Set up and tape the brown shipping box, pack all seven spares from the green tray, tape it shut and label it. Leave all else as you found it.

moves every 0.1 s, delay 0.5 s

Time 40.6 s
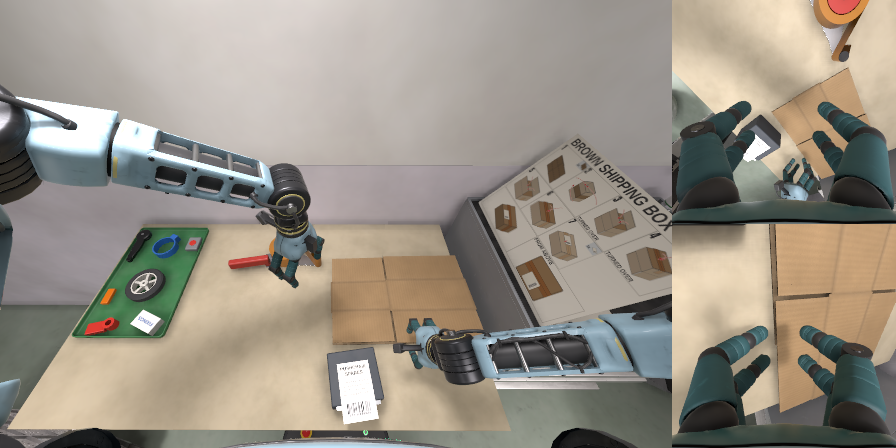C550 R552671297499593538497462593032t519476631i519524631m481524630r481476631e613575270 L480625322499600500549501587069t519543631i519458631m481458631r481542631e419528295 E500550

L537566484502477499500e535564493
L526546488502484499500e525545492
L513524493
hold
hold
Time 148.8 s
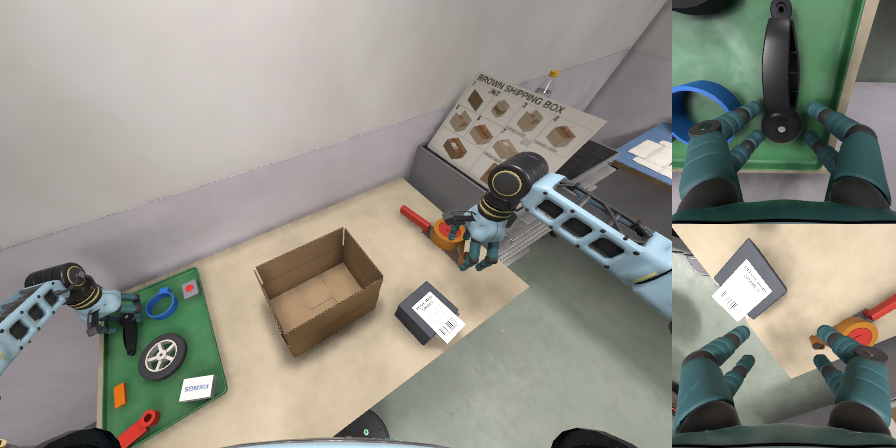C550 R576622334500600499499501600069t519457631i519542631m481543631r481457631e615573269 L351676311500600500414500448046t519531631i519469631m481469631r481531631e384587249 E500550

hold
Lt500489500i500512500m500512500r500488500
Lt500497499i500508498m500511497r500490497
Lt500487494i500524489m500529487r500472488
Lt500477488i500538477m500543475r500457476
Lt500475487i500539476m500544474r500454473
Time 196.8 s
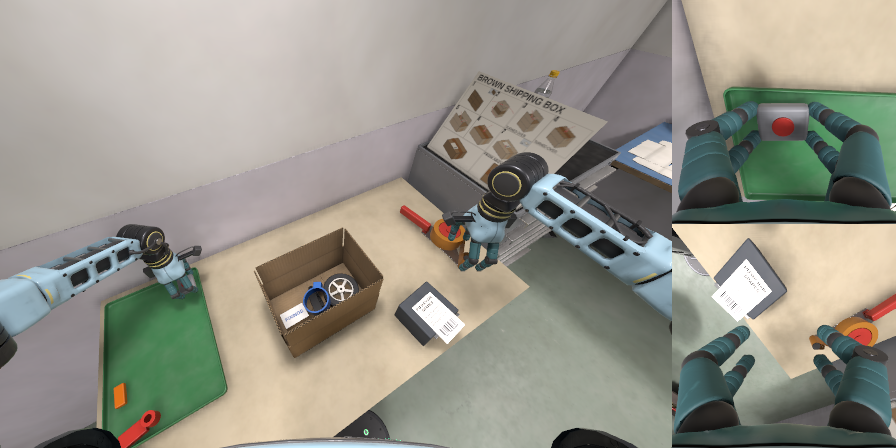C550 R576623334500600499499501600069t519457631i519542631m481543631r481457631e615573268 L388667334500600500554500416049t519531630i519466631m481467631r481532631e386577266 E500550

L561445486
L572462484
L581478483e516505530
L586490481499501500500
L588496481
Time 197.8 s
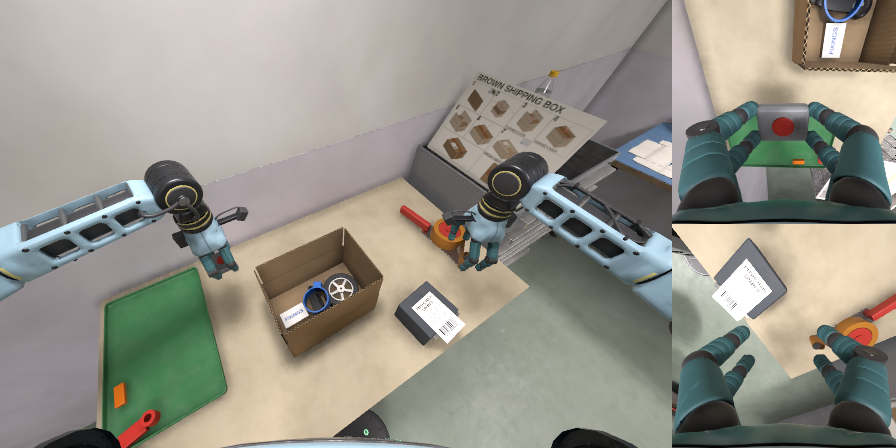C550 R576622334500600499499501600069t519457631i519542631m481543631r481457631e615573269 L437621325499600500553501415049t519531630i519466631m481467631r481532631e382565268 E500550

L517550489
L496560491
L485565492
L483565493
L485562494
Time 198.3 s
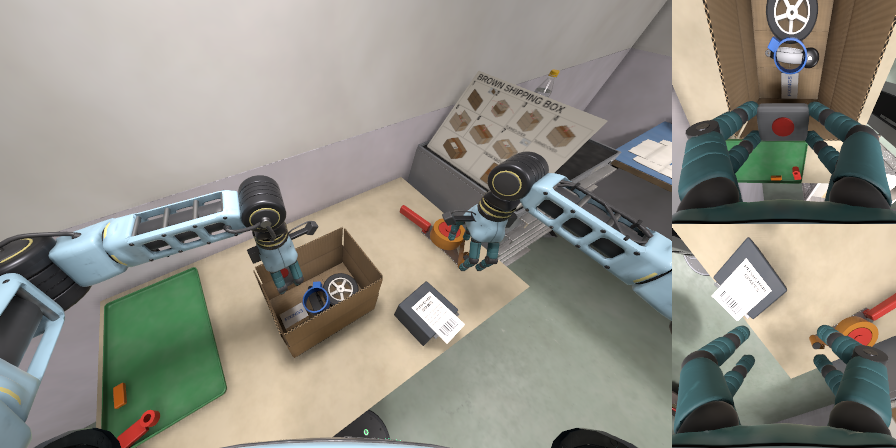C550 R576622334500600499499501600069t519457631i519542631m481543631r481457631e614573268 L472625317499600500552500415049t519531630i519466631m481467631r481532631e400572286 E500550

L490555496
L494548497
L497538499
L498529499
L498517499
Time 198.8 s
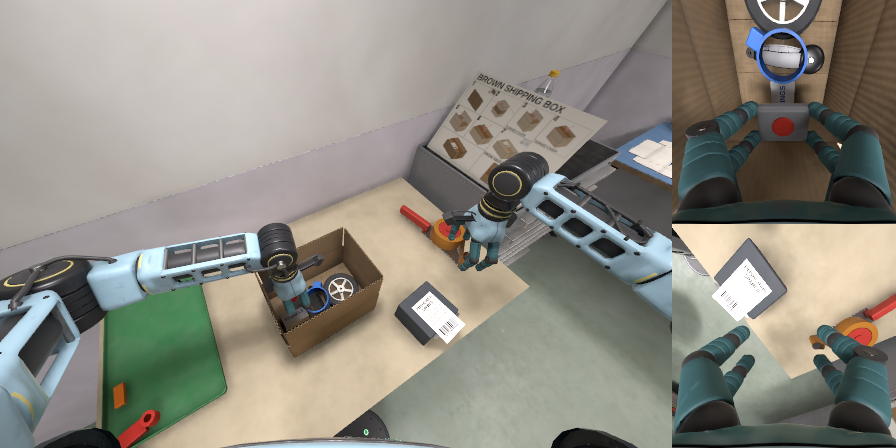C550 R576622334500600499499501600069t519457631i519542631m481543631r481457631e615573268 L471651314500600499552500415049t519531630i519466631m481467631r481532631e403582284 E500550

hold
hold
hold
hold
hold
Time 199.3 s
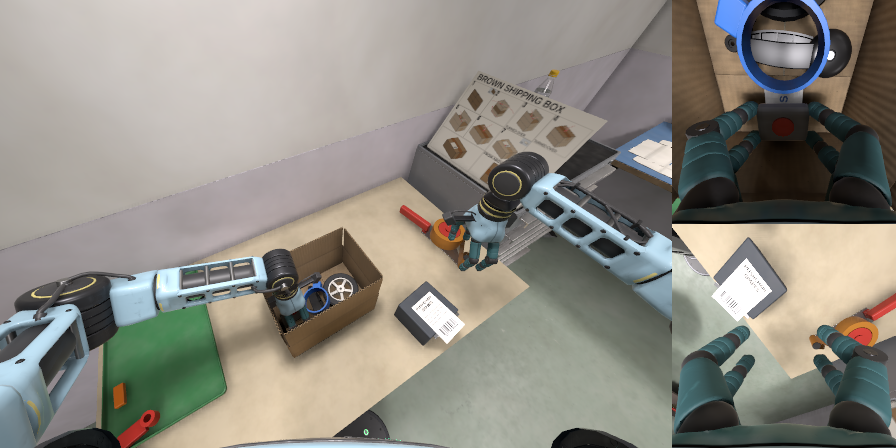C550 R576622334500600499499501600069t519457631i519542631m481543631r481457631e615573268 L469669314500600499552500415049t519531630i519466631m481467631r481532631e405588281 E500550

hold
L498500499
hold
hold
L499499499
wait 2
Lt500484496i500526493m500526493r500475493
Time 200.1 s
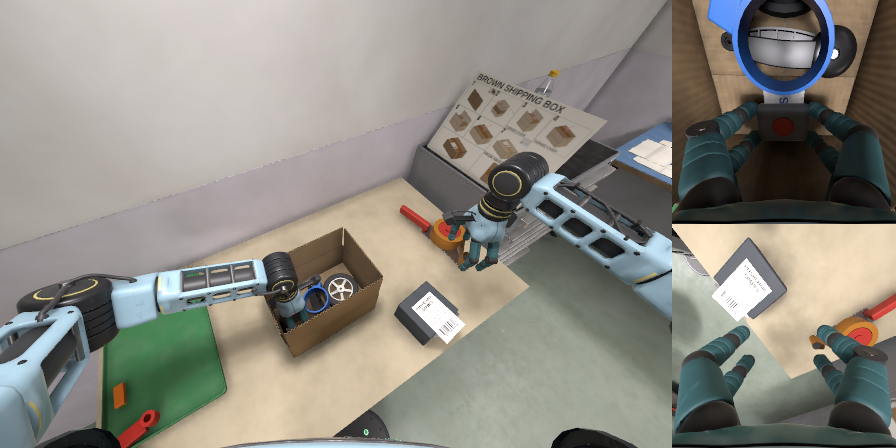C550 R576622334500600499499501600069t519457631i519542631m481543631r481457631e615573268 L469670314500600500552500415049t519531630i519466631m481467631r481532631e405589280 E500550

Lt500501500i500501500m500501500r500501500
Lt500502500i500498500m500498500r500502500
Lt500504500i500496500m500496500r500504500
Lt500508500i500492500m500492500r500508500
Lt500509501i500491500m500491500r500509500
Lt500506501i500496500m500495500r500506500
Lr500502500
L499493499
L499482499m500501500
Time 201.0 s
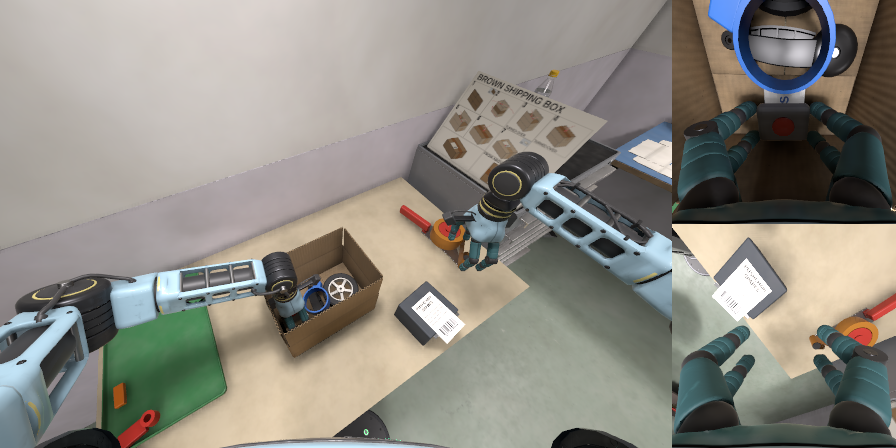C550 R576622334500600499499501600069t519457631i519542631m481543631r481457631e615573268 L469670314500600500552500415055t519534630i519463631m481464631r481535631e405589280 E500550

L502466501
L507452504
L512440505
L514432505
L514427504
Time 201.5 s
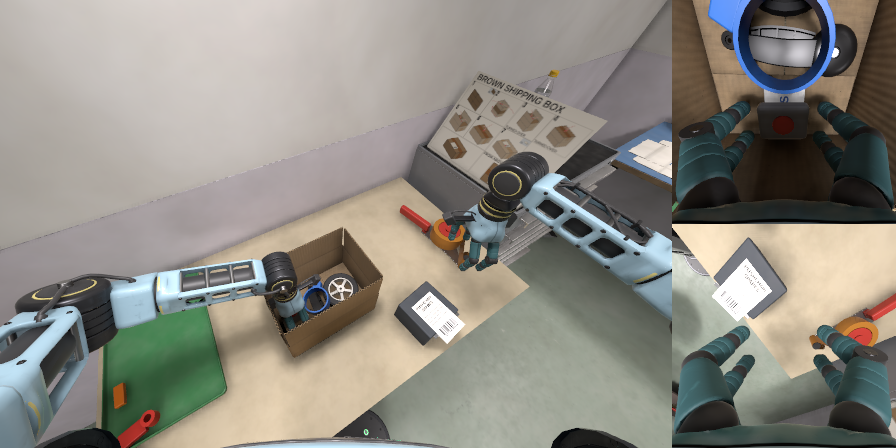C550 R576622334500600499499501600069t519457631i519542631m481543631r481457631e615573268 L469670314500600500552500415069t519543631i519457631m481457631r481542631e405589280 E500550

L514424502
L511437501
L506461500
L502484499
hold
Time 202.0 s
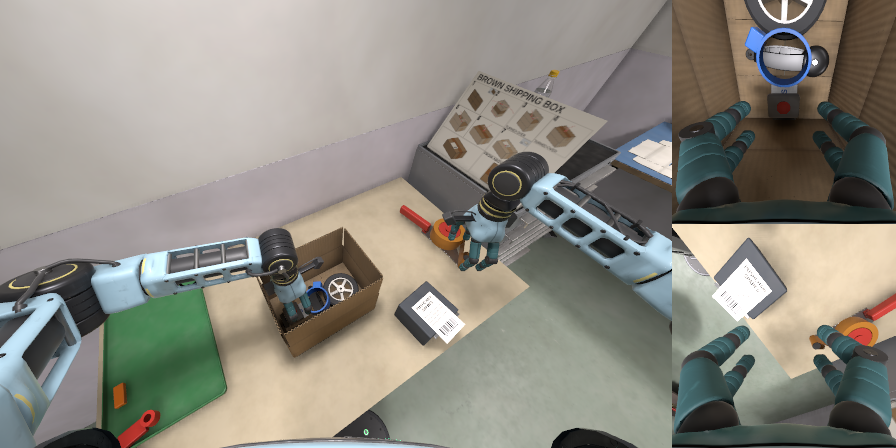C550 R576622334500600499499501600069t519457631i519542631m481543631r481457631e615573268 L472649315500600501552500415069t519542631i519458631m481458631r481542631e403582284 E500550

hold
hold
L474489490500498500500t500488500i500512500m500512500r500488500
L448480482500493500500
L424481482500480500500t500489500i500512500m500512500r500488500
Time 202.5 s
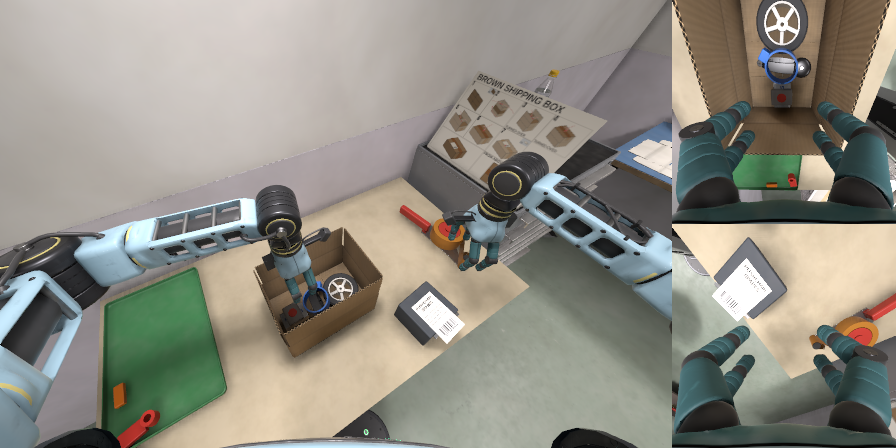C550 R576622334500600499499501600069t519457631i519542631m481543631r481457631e615573268 L476627316500600500552500415069t519542631i519458631m481458631r481542631e405575288 E500550

L413490488500469500500t500496500i500504500m500504500r500496500
L409497494499463500500t500491498i500513497m500513497r500487497
L409501496499462500500t500495500i500505500m500505500r500495500
L412505491499464501500t500496500i500505500m500504500r500496500
L414510484500467501500t500490498i500514497m500514497r500486497
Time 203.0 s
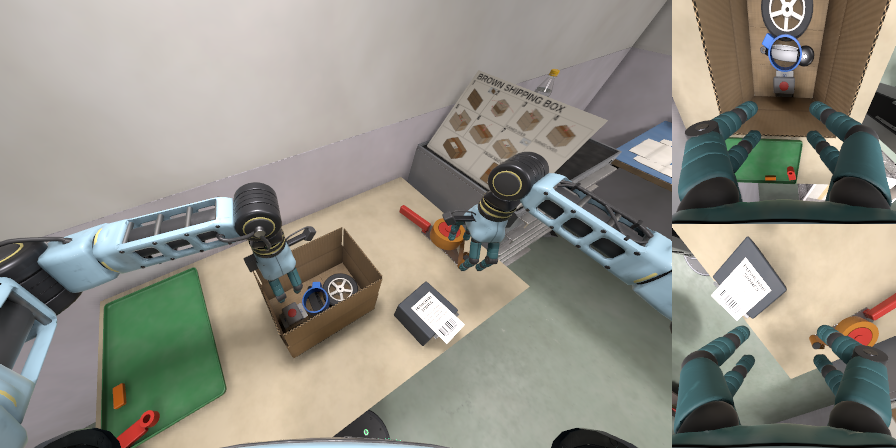C550 R575623334500600499499501600069t519457631i519542631m481543631r481457631e614573268 L466623313500600500556500417050t519532631i519466631m481467631r481533631e398573284 E500550

L416515477500469501500t500499500i500501500m500501500r500499500
L417519471500470501500i500498501m500498501r500502501
L422522463500470501500
L427525456500470501500m500496501
L433527449500470501500t500501500e506470454
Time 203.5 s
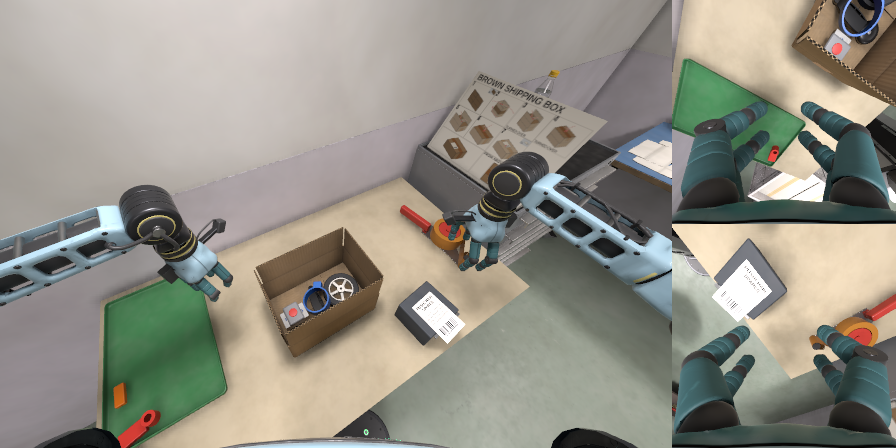C550 R576622334500600499499501600069t519457631i519542631m481543631r481457631e615573268 L429623310501600500590499457033t519525631i519476631m481476631r481525631e377562257 E500550

L438530444499469501500e508474461
L444533441500468501500e509478467
L449538440500467501500e507485477
L458551447500470501500
L467559457500474501500
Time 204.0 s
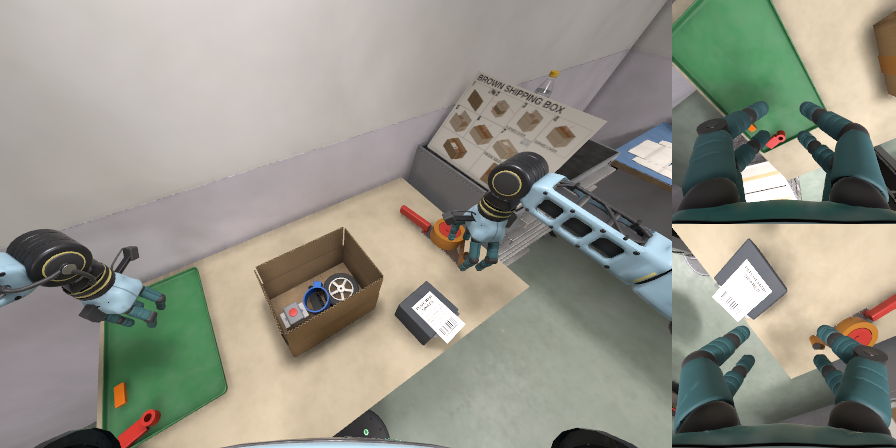C549 R576622334500600499499501600069t519457631i519542631m481543631r481457631e615573269 L395632296501600500600499501032t519524631i519476631m481476631r481524631e372547231 E500550

L480546472500484501500
L491524486
L498507495500498501500
hold
L501499499
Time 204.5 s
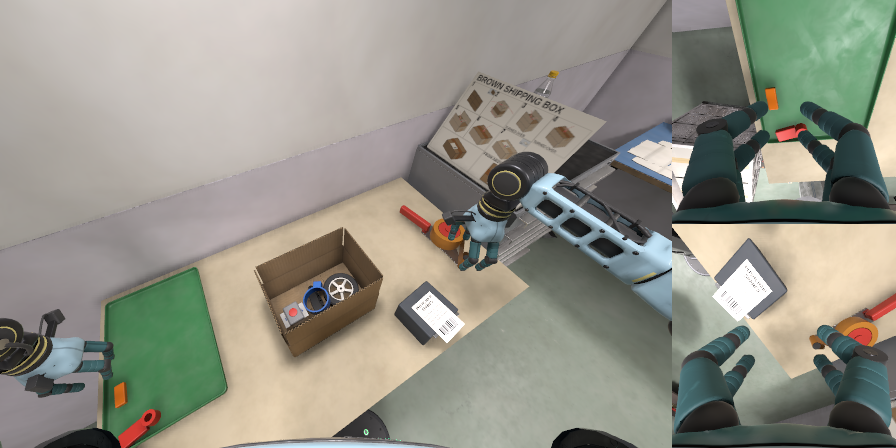C549 R576623334500600499499501600069t519457631i519542631m481543631r481457631e615573269 L372650272501600500589499546032t519524631i519476631m481476631r481524631e375539218 E500550

hold
hold
L501500500
L502500500
hold
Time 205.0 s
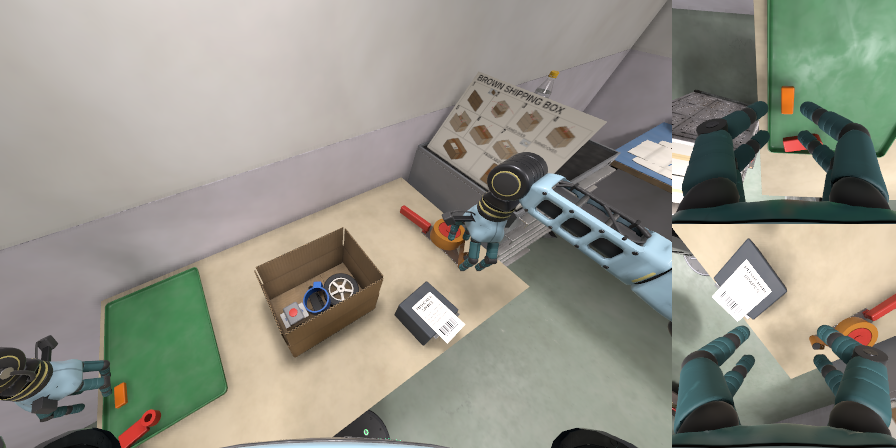C549 R576623334500600499499501600069t519457631i519542631m481543631r481457631e615573269 L368659266500600500583500556032t519524631i519476631m481476631r481524631e374542221 E500550

L502499500
hold
hold
hold
L505510501504500493500
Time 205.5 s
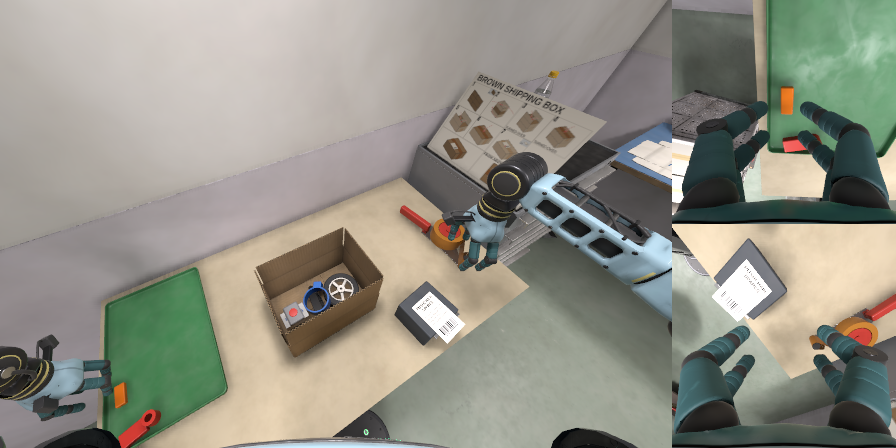C549 R576623334500600499499501600069t519457631i519542631m481543631r481457631e615573269 L369659267500600500583500555032t519524631i519476631m481476631r481524631e374542221 E500550

L510519504508500486500
L513526506511500482500
L512527507512500483500
L508524506510500488500
L504521504507500493500
L502516501
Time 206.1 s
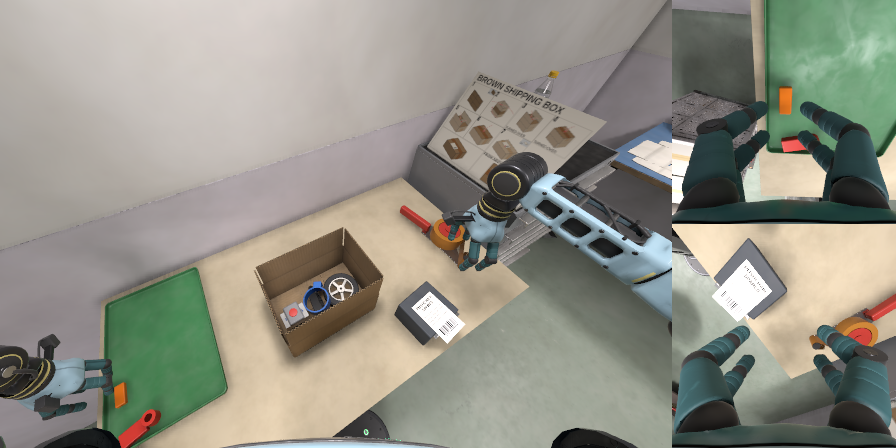C549 R576623334500600499499501600069t519457631i519542631m481543631r481457631e615573269 L369660267501600501583498555032t519524631i519476631m481476631r481524631e374543222 E500550

L502512500
L502507500
L503503500500500500500
L506502502
L509502504
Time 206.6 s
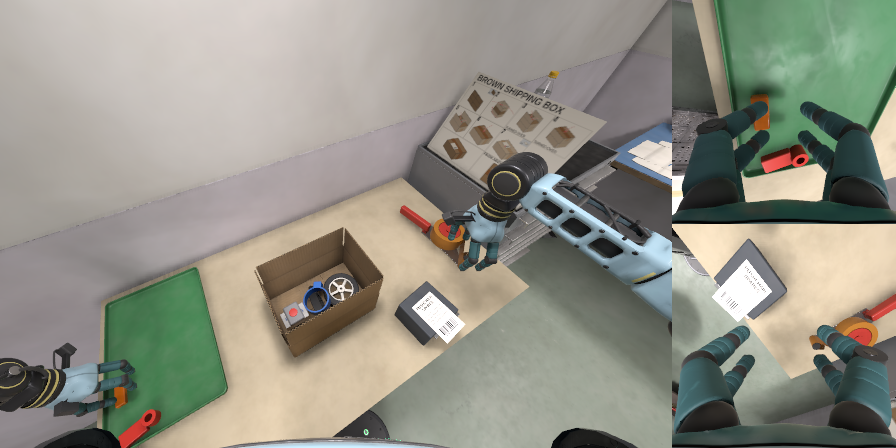C549 R576623334500600499499501600069t519457631i519542631m481543631r481457631e615573269 L374671270523596515580473553032t519524631i519476631m481475631r481524631e373551227 E500550

L510502505500500499500m500498501
L510502505i500498501
L508501503i500497501m500497501
L506500501
L503493500500500500500
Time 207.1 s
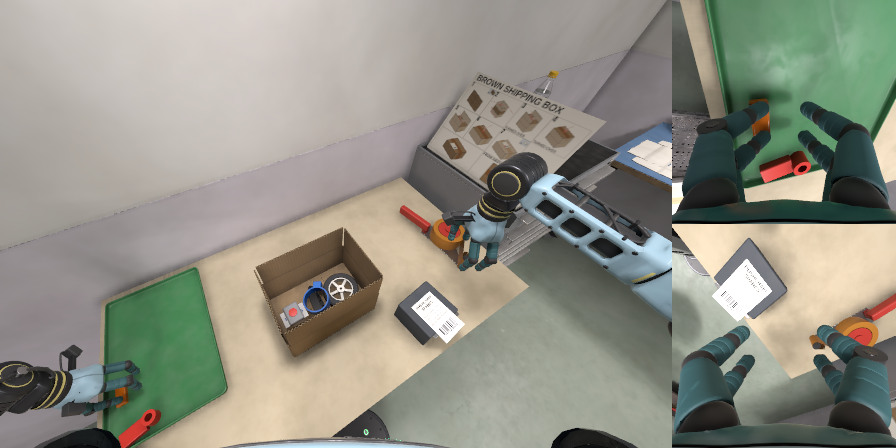C549 R576623334500600499499501600069t519457631i519542631m481543631r481457631e615573269 L375674271523596516580472553031t519524631i519477631m481477631r481524631e372553229 E500550

L501485498498500502500i500496501m500496501
L497476496495500507500i500498500m500498500
L493470493491500513500i500501500m500501500
L490468492489500517500
L489469493489500519500e503483488
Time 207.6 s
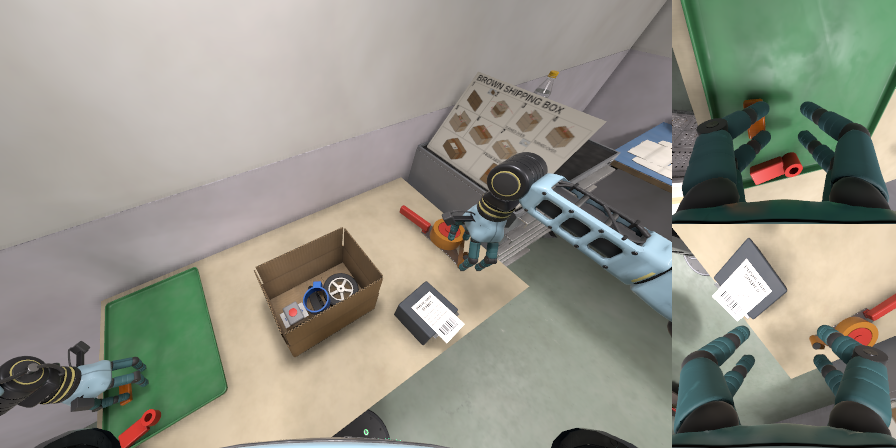C549 R576623334500600499499501600069t519457631i519542631m481543631r481457631e615573269 L378674273524596516580471553031t519524631i519477631m481477631r481524631e372553230 E500550

L491478496492500514500
hold
hold
hold
hold
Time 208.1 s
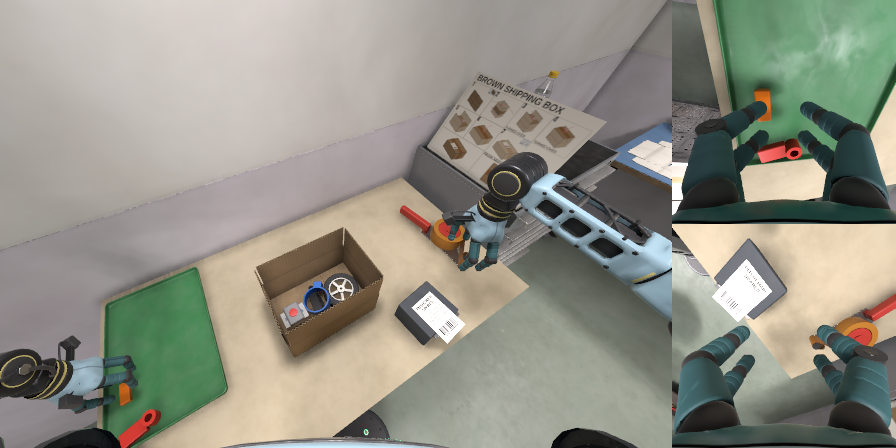C549 R576623334500600499499501600069t519457631i519542631m481543631r481457631e615573269 L376664271512599507582486555033t519524631i519475631m481475631r481525631e373546225 E500550

hold
hold
L500499498
hold
hold
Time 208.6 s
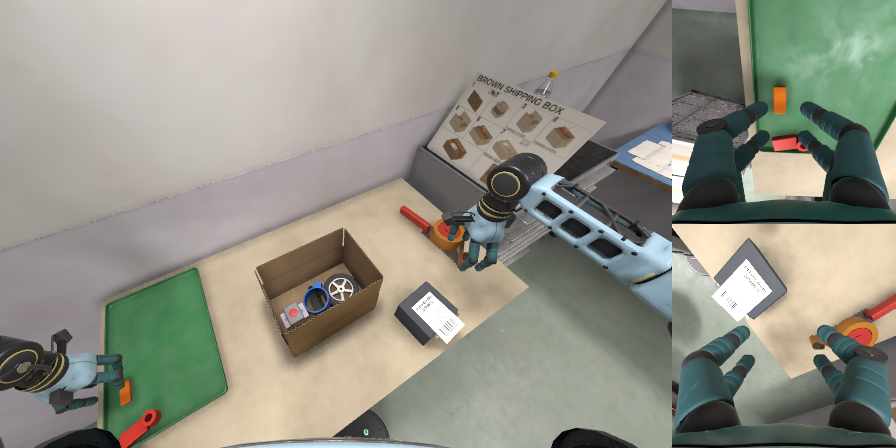C549 R576623334500600499499501600069t519457631i519542631m481543631r481457631e615573269 L373659270500600500583500555033t519524631i519476631m481476631r481525631e374544223 E500550

L501500498
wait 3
L498516497
L496531496
L496539496
L498536497
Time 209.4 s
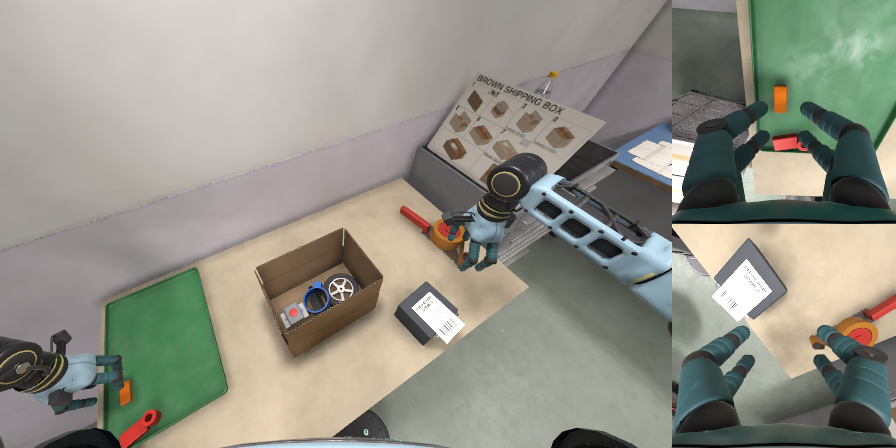C549 R576623334500600499499501600069t519457631i519542631m481543631r481457631e615573269 L373659269500600500583500555033t519524631i519476631m481476631r481525631e374544222 E500550

L499531498
L500526498
L500517499
L501508499
hold
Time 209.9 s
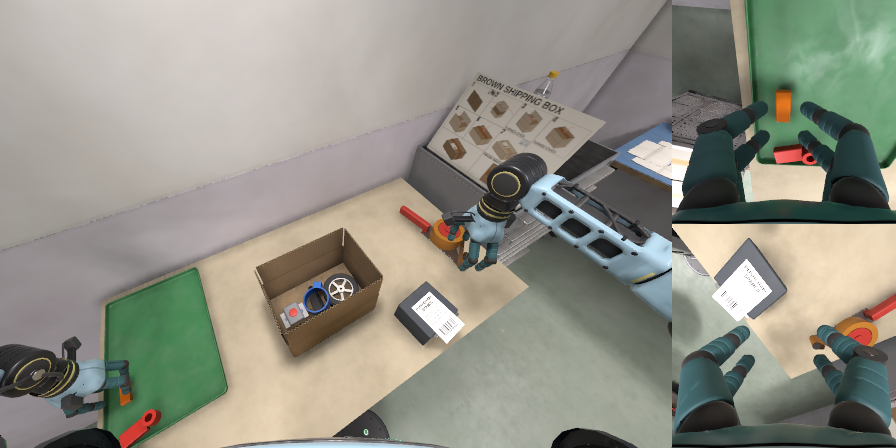C549 R576623334500600499499501600069t519457631i519542631m481543631r481457631e615573269 L372669268501600500583500555033t519524631i519476631m481476631r481525631e372548227 E500550

hold
hold
Lt500489500i500513500m500512500r500487500
hold
Lt500489501m500512500
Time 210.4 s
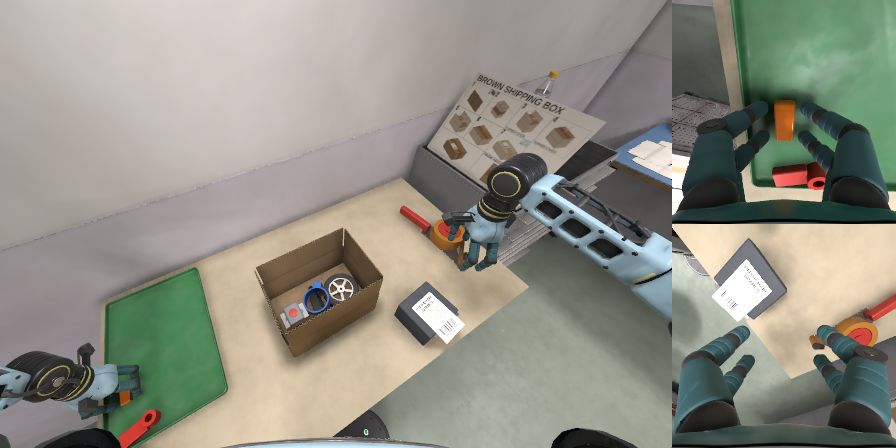C549 R576623334500600499499501600069t519457631i519542631m481543631r481457631e615573269 L372678268500600500583500555033t519524631i519476631m481476631r481525631e372555233 E500550

Lt500493497i500513495m500513495r500488495
L500500499t500482490i500530483m500529483r500471483
Lt500473483i500541470m500541471r500460471
Li500540471r500460472
Lt500473485i500541470m500540471r500459471
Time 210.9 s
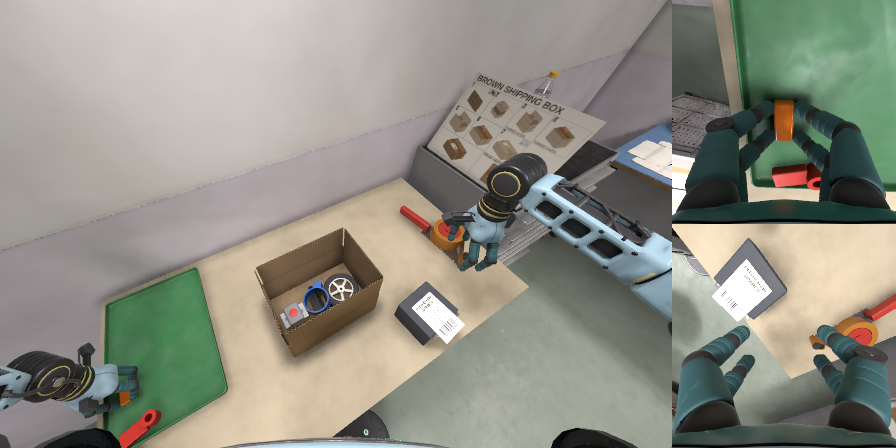C549 R576623334500600499499501600069t519457631i519542631m481543631r481457631e615573269 L372678268500600500583500555018t519517632i519483632m481482632r481517632e372555233 E500550

L501492499
L501478499m500541470
L503460505500498500500
L507443514500494500500
L515435525500489500500e505476473
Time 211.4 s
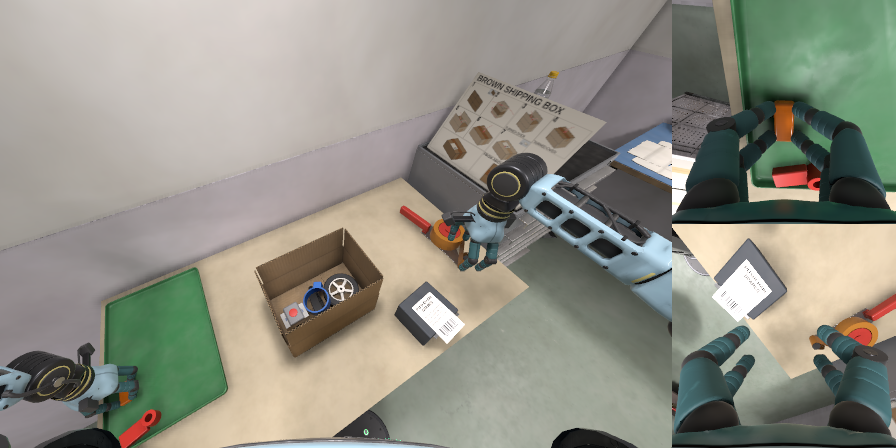C549 R576623334500600499499501600069t519457631i519542631m481543631r481457631e615573269 L372678268500600500583500555015t519515630i519484631m481484631r481515631e372555233 E500550

L525433536500485500500
L536439544500481500500
L545445551500478499500
L553452553500477499500
L560457551500476499500
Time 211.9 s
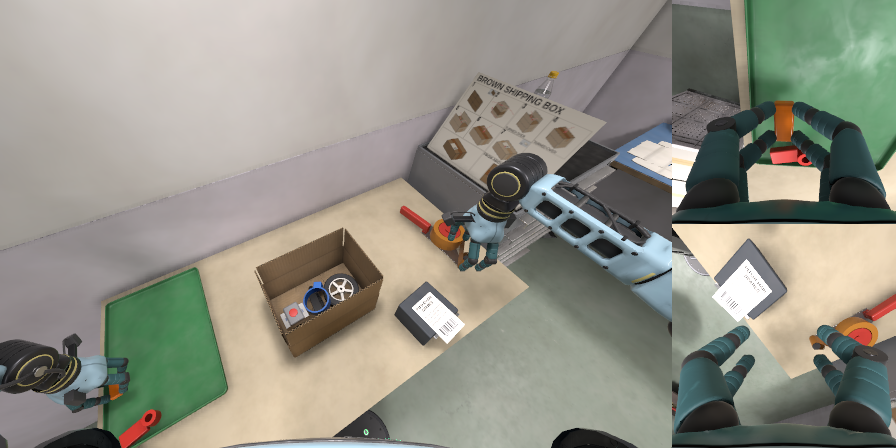C549 R576623334500600499499501600069t519457631i519542631m481543631r481457631e615573269 L373664271500600500581500559015t519515630i519484631m481484631r481515631e373548228 E500550

L566460546500476500500
L572463541500477500500
L577467535500477500500
L581472529500476500500e511528565
L584478522500474499500
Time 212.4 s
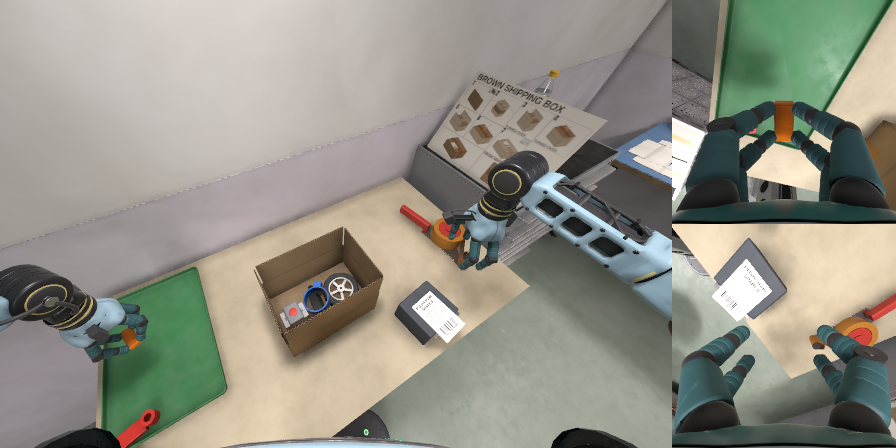C549 R576622334500600499499501600069t519457631i519542631m481543631r481457631e615573269 L390639291500600500560500580015t519515630i519484631m481484631r481515631e373545225 E500550

L587484515500473499500
L589490512500472499500
L589493513500470500500
L589496517500469500500
L587498522501468500500
